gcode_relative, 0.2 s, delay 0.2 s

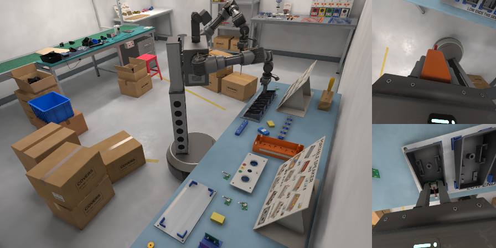R 588 -31 37, 0 0 -100, -52 -85 0, 21. L 419 122 278, 0 -1 -100, -52 -85 1, 42. Base. Camera 40 -1719 931, -5 82 -57, 100 2 -6

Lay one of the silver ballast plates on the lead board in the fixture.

T1 G91 G1 X-0.4 Y-4.2 Z31.9 A0.0 B0.0 C0.0 S39.8
T2 G91 G1 X0.0 Y0.0 Z0.0 A0.0 B0.0 C0.0 S31.8
